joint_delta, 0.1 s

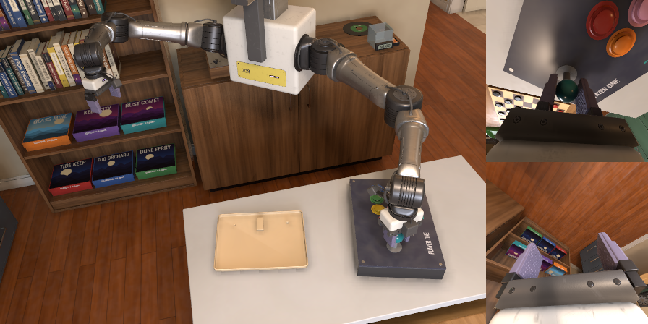R joints 116 56 -102 93 105 -97 122, 533 -360 1089, 1 2 -100, 100 7 2, 94. L joints 89 63 -92 52 -88 87 -141, 549 647 919, 0 0 -100, -76 65 0, 33. Torso joints 334. Base. Camera 1331 726 1860, -62 -43 -66, -49 86 -10

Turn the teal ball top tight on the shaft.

R500500500499500500500500 L500501501502500496491513 B500500500
